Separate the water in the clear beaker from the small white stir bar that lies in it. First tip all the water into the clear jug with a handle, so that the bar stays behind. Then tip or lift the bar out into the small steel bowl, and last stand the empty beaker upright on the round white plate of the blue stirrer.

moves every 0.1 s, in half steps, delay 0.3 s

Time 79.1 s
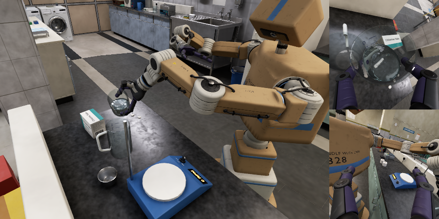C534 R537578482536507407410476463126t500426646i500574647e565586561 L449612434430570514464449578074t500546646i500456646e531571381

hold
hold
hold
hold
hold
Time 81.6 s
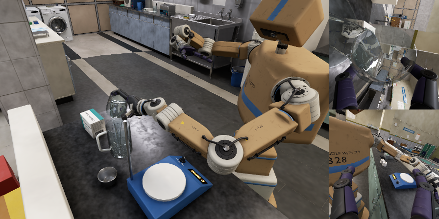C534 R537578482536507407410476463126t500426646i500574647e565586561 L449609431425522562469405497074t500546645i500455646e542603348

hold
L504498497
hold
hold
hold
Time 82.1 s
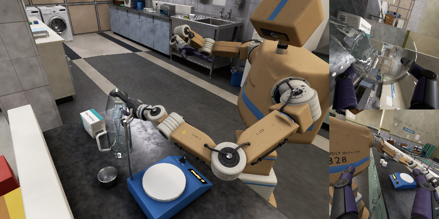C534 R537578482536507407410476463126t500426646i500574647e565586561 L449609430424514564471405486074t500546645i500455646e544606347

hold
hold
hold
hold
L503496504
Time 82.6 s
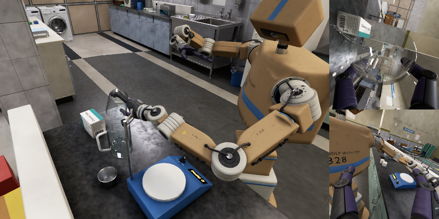C534 R537578482536507407410476463126t500426646i500574647e565586561 L449609429424514564471405486074t500546645i500455646e544606347

hold
hold
hold
hold
hold
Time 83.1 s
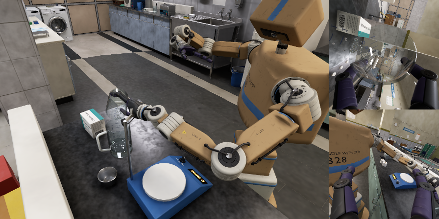C534 R537578482536507407410476463126t500426646i500574647e565586561 L449609430424514564471405486074t500546645i500455646e544606347

hold
hold
hold
hold
hold
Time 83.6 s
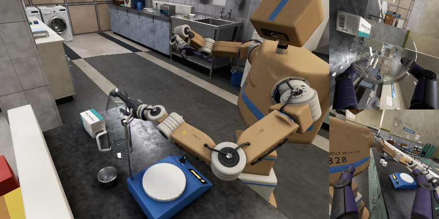C534 R537578482536507407410476463126t500426646i500574647e565586561 L449609430424514564471405486074t500546645i500455646e544606347

hold
hold
hold
hold
hold
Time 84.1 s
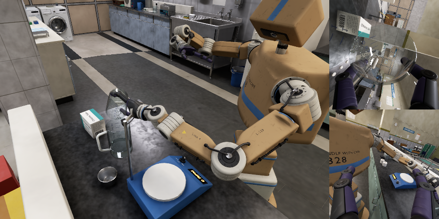C534 R537578482536507407410476463126t500426646i500574647e565586561 L449609430424514564471405486074t500546645i500455646e544606347

hold
hold
hold
hold
hold
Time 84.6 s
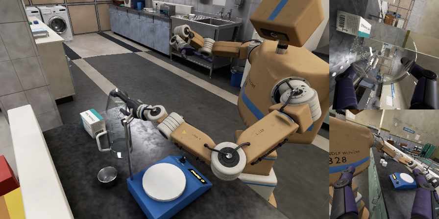C534 R537578482536507407410476463126t500426646i500574647e565586561 L449609430424514564471405486074t500546645i500455646e544606347

hold
hold
hold
hold
hold
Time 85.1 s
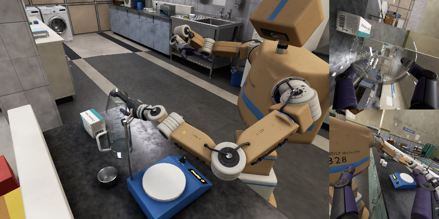C534 R537578482536507407410476463126t500426646i500574647e565586561 L449609430424514564471405486074t500546645i500455646e544606347

L501496498498496499500
L497494496496492498500
L497490494495488497500
L494488490493482496500
L489486487491476495500
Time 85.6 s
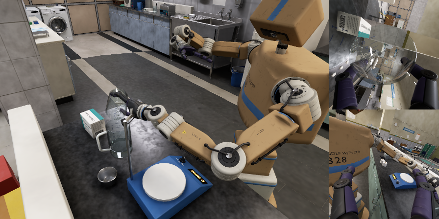C534 R537578482536507407410476463126t500426646i500574647e565586561 L448609430423515562470405487074t500546645i500455646e543605348

L485484482488470493500
L483482477490468490500
L480480473491468488500
L478484470493468487500
L478484465497466485500
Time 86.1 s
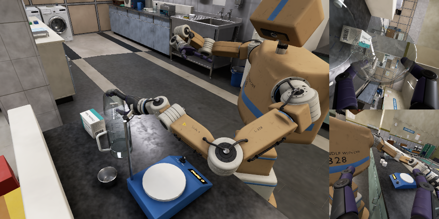C534 R537578482536507407410476463126t500426646i500574647e565586561 L444606425413524543468406488074t500546645i500455646e540602351

L477484462500466484500
L475486459502466483500
L472490451504466484500
L473494446506468485500
L471500441508468486500
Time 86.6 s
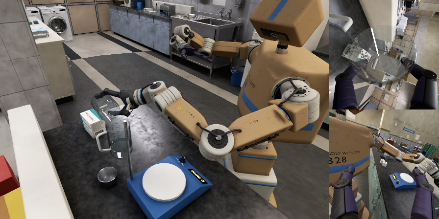C534 R537578482536507407410476463126t500426646i500574647e565586561 L438604416408536517461410481074t500546645i500455646e536597359

L471506436509466487500
L471516432510466490500
L474524431512466491500
L480540432514468492500
L492550441517470494500
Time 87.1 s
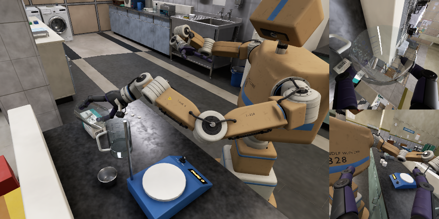C534 R537578482536507407410476463126t500426646i500574647e565586561 L429605399414550490458419460074t500546645i500455646e532590369

L504564447522472494500
L513568459522476494500
L519568469522480494500
L523562479521484495500
L524550486518488496500
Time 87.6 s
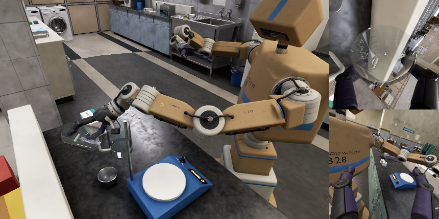C534 R537578482536507407410476463126t500426646i500574647e565586561 L425619382423560476466431437074t500546645i500455646e532592371

L518536492514492496500
L515526494509494496500
L513516498505496498500
L510506499503498499500
hold
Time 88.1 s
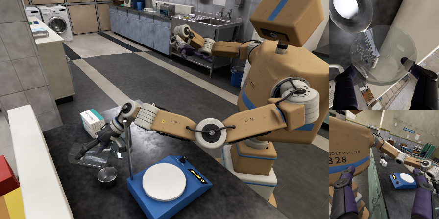C534 R537578482536507407410476463126t500426646i500574647e565586561 L430634378429567477472444422074t500546645i500455646e534599368

hold
hold
hold
hold
hold
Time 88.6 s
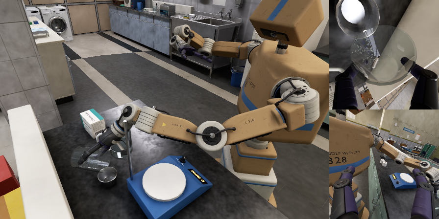C534 R537578482536507407410476463126t500426646i500574647e565586561 L431636377430568477472445421074t500546645i500455646e535600368

hold
L505498496499494506500
L502500492499488511500
L501504487499484515500
L501502487497484519500
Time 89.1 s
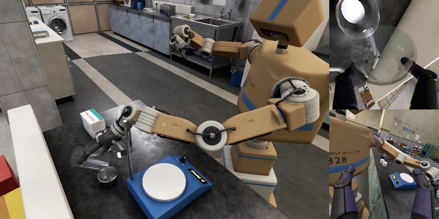C534 R537578482536507407410476463126t500426646i500574647e565586561 L430636377430567477473445421074t500546645i500455646e535600367

L503500486495482522500
L505498487494482524500
L507498488495484525500
L508496490496486523500
L510494494498488520500
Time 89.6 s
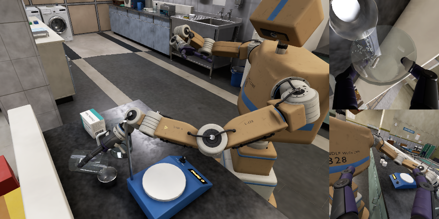C534 R537578482536507407410476463126t500426646i500574647e565586561 L430637373424554464495440420074t500546645i500455646e536604366

L511492497499492518500
L511492497499496518500
L511492497498496517500
L512492500498496517500
L512492500500498516500
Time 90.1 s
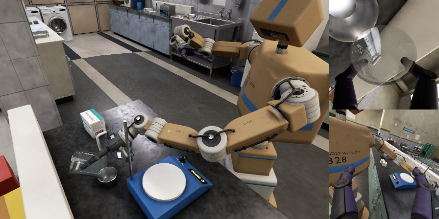C534 R537578482536507407410476463126t500426646i500574647e565586561 L431636371420538454515439422074t500546645i500455646e538606364

L512492500501498514500
L512492500499498513500
L510492499499498515500
L510494499499500513500
L507494499500500509500
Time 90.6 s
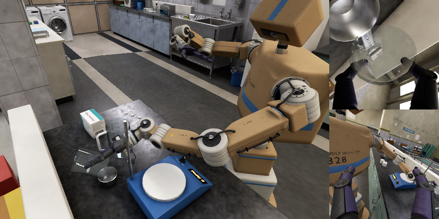C534 R537578482536507407410476463126t500426646i500574647e565586561 L433635371416526452526442423074t500546645i500455646e538607363

L505496498
L504496500
hold
hold
hold
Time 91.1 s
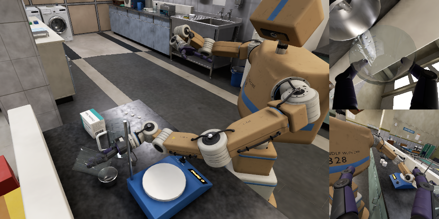C534 R537578482536507407410476463126t500426646i500574647e565586561 L434634371415519451531444423074t500546645i500455646e538607362

hold
L503496499
hold
L502496501
hold
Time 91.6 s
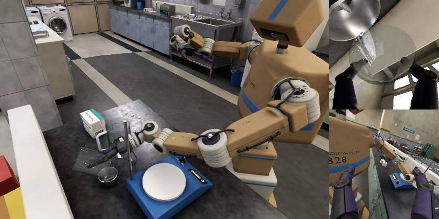C534 R537578482536507407410476463126t500426646i500574647e565586561 L434634371415519451531444423074t500546645i500455646e538607362

hold
L504484502498502499500
L502472505496506495500
L501454514495512493500
L502436522491516491500
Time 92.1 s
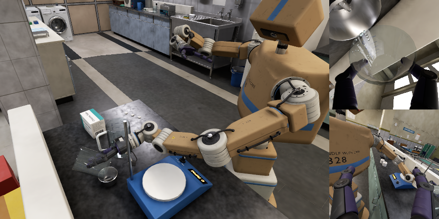C534 R537578482536507407410476463126t500426646i500574647e565586561 L434634371415519452531444423074t500546645i500455646e538607362

L504422525485522490500
L508414532482526490500
L513414535478526490500
L518424533474526493500
L526436532473526494500
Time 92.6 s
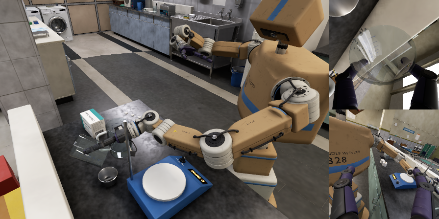C534 R537578482536507407410476463126t500426646i500574647e565586561 L434619377410522463514435426074t500546645i500455646e539600353

L531444531472524496500
L535456528471522498500
L538466526471522498500
L542476523470522497500
L542482519469522499500
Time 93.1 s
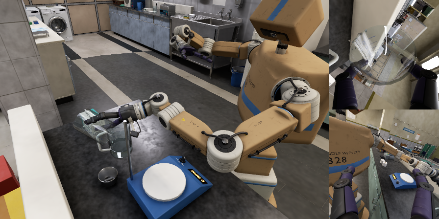C534 R537578482536507407410476463126t500426646i500574647e565586561 L440601386404521479494418443074t500546645i500455646e541595346

L541488516470522500500
L542492514471524498500
L542496511471524498500
L541498509471524498500e520500472
L538498505474524497500
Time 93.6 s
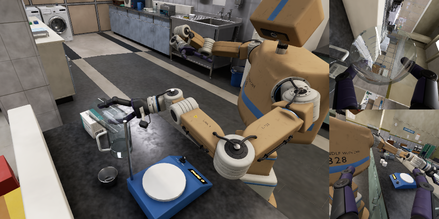C534 R537578482536507407410476463126t500426646i500574647e565586561 L450596392402518492485406469074t500546645i500455646e544594340

L537500504474524497500
L536502501474526497500
L535502499472526496500
L533502498472526496500
L533504498474526497500
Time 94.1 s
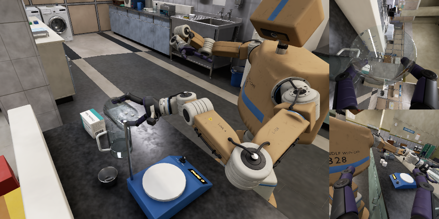C534 R537578482536507407410476463126t500426646i500574647e565586561 L461597394403521512479402502074t500546645i500455646e552592329

L532504495474526497500
L532504492473526499500
L531506490473526499500
L531508490473524499500
L529508489472524501500
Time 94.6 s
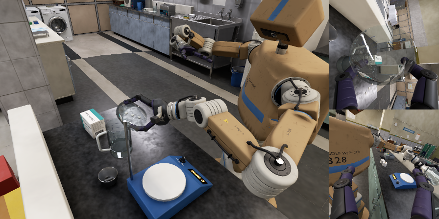C534 R537578482536507407410476463126t500426646i500574647e565586561 L470599394409529529481407532074t500546645i500455646e560587322

L530508487472524501500
L530510482470524501500
L528510481470522501500
L528510479470520501500
L530512475469520503500
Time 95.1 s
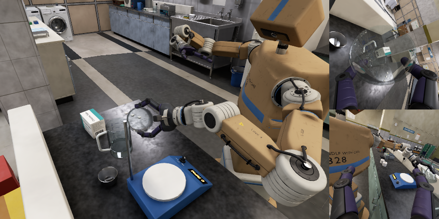C534 R537578482536507407410476463126t500426646i500574647e565586561 L478603390417538540491419559074t500546645i500455646e568583316

L528512474469520503500
L527514472469518503500
L527514467468516505500
L528514465466516504500
L526516464466514504500
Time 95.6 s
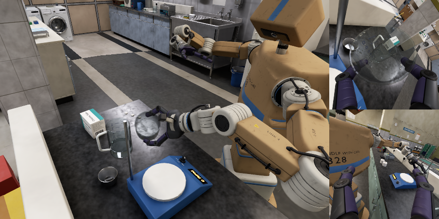C534 R537578481536507407410476463126t500426646i500574647e565586561 L485607383423548542507440580074t500546645i500455646e575580312

L526516462467512502500
L526520457465512501500
L527522455465512501500
L525528454465512501500
L522532455466510500500
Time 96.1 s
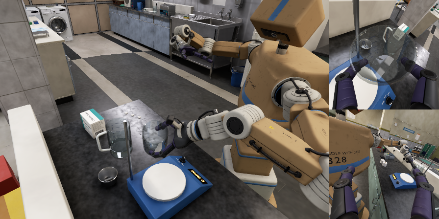C534 R537578481536507407410477463126t500426646i500574647e564586561 L492613373427558536520469593074t500546645i500455646e582578309

L520540463473508499500
L514546474480506498500
L510540485488504500500
L506530494496502500500
L504518500
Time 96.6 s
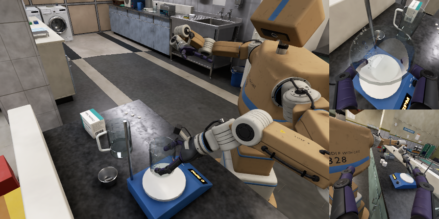C534 R537578481536507407410477463126t500426646i500574647e564586561 L498623361430567524530497595074t500546645i500455646e588577308

L504512502
hold
hold
hold
hold
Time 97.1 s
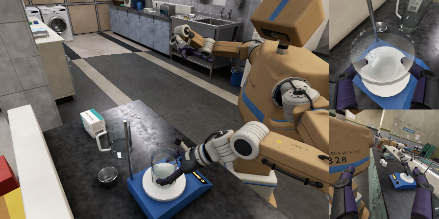C534 R537578481536507407410477463126t500426646i500574647e564586561 L499630359431568523531500595074t500546645i500455646e589577308

hold
L503498504
hold
hold
hold
